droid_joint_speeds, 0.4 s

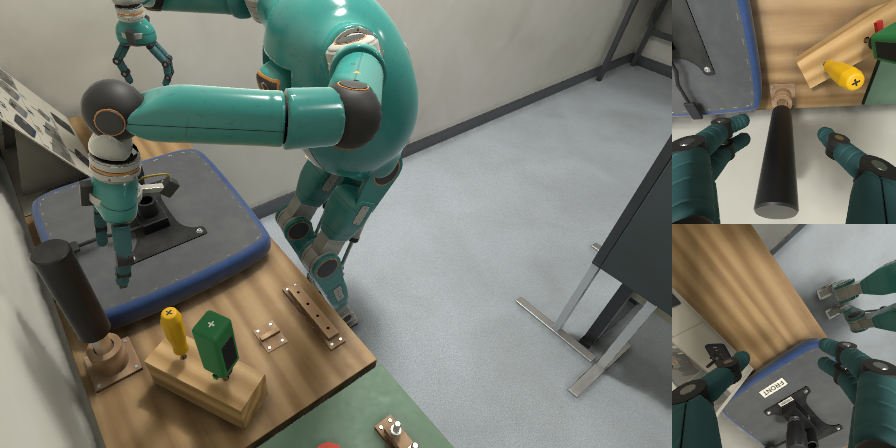R joints 86 63 -38 119 97 -112 -78, 418 -188 989, 0 0 -100, -89 46 0, 75, tips 0 -47 145, 12 46 147, -12 46 146. L joints 102 85 -69 79 -85 83 109, 595 434 1014, 26 0 -97, -1 100 0, 75, tips 0 46 146, 12 -45 146, -12 -46 147. Torso joints 426. Base. Camera 552 987 1523, -38 -63 -68, -87 49 4

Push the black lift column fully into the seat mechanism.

[0.00, 0.00, 0.00, -0.01, 0.00, 0.00, -0.01, 0.40, 0.000, 0.000, 0.000, 0.000, 0.000, 0.000, 0.000, 0.000, 0.000, 0.05, -0.21, -0.01, -0.33, -0.05, 0.03, -0.12, 0.47, 0.000, -0.012, 0.000, 0.000, 0.013, 0.000, 0.000, 0.011, -0.001, 0.000, 0.000, 0.000, 0.000]
